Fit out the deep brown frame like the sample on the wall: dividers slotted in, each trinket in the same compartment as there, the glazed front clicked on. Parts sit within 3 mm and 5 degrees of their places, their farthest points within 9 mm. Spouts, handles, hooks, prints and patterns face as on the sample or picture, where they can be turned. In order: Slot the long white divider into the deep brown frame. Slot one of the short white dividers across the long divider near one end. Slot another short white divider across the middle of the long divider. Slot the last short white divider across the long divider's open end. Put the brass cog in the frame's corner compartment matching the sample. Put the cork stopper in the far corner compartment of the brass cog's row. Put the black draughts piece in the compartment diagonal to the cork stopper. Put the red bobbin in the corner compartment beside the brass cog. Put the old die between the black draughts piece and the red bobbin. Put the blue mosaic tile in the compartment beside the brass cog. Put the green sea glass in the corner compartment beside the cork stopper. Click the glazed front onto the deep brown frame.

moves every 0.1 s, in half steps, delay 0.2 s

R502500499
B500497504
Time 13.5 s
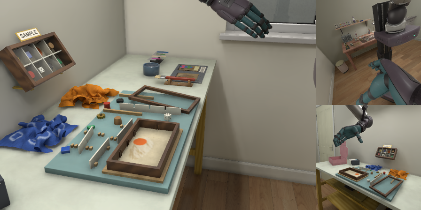C524 R571538474563567540551503414096t515488623i521606624m504606625r487607622l472604602e557446422

B498488515
B497476530
B496464545
B496454556
B495447565
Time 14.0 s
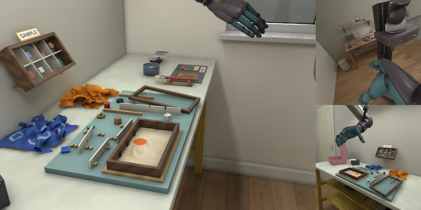C524 R567538476560567544556503418096t515488623i521606624m504606625r487607622l472604602e557446424

B495443570
R502498499 B496442573
B496443571
B496447567
B496454559
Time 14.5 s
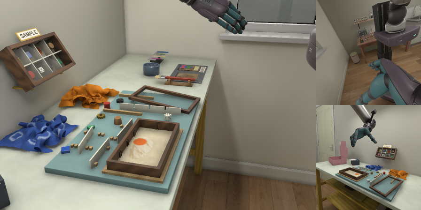C524 R553538490547567557575503434096t515488623i521606624m504606625r487607622l472604602e556446436

B497462548
B497473535
B498484520
hold
hold
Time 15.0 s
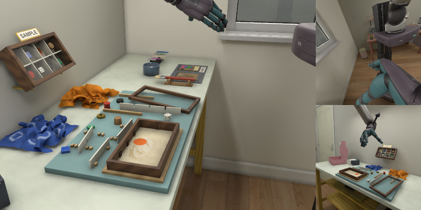C524 R540538497536567565586503449096t515488623i521606624m504606625r487607622l472604602e553446444

hold
R503500501
hold
hold
hold
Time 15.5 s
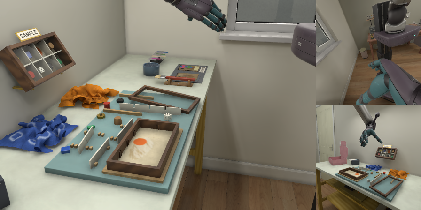C524 R540538496536567565586503449096t515488623i521606624m504606625r487607622l472604602e553446444

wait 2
Ri501500500r500495501
Rm501500500r500472499l501485506
Ri502500500m502500500r501441477l505454502
Rr502443452l507438477
Rr504469449l505456453
